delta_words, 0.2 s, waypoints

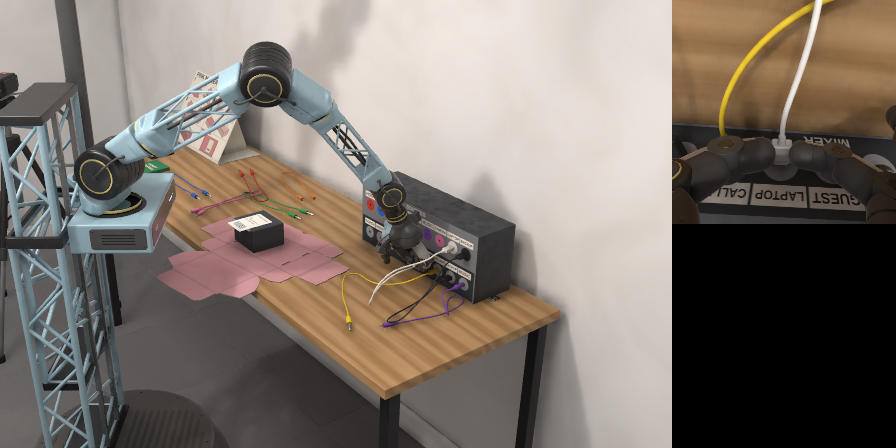R 223 1058 2016, 33 91 25, -61 0 79, 10, tips 0 -19 159, 30 94 177, 0 14 161, -30 94 177. Base. Camera 1112, 0 42 91, 100 0 0

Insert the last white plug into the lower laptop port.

R right 2 up 1 away 3 tipaway 0 close 10t500516490i500500500m500477486r500500499 B500500500
